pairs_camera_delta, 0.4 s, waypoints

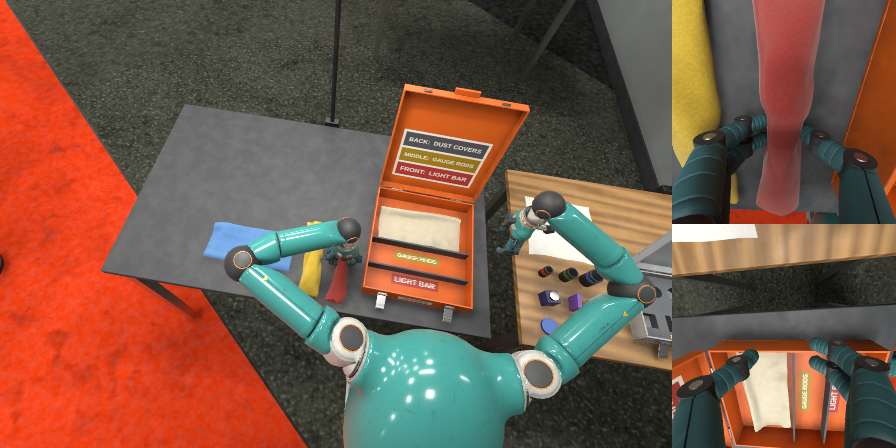R 520 47 1071, -3 40 92, -18 90 -39, 55, tips 0 -37 145, 12 36 147, -12 36 146. L 24 127 1179, -5 47 88, 99 16 -3, 30, tips 0 24 145, 12 -23 147, -12 -23 147. Base. Camera 1124, 5 -46 -89

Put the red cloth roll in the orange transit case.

R: grip=+1 thumb thumb_x=+0 thumb_y=+0 thumb_z=+0 index index_x=+0 index_y=+0 index_z=+0 middle middle_x=+0 middle_y=+0 middle_z=+0 | L: grip=-17 thumb thumb_x=+0 thumb_y=-2 thumb_z=+0 index index_x=+0 index_y=+8 index_z=+0 middle middle_x=+0 middle_y=+6 middle_z=+0 | base forward=+0 left=+0 turn_left=+0.0
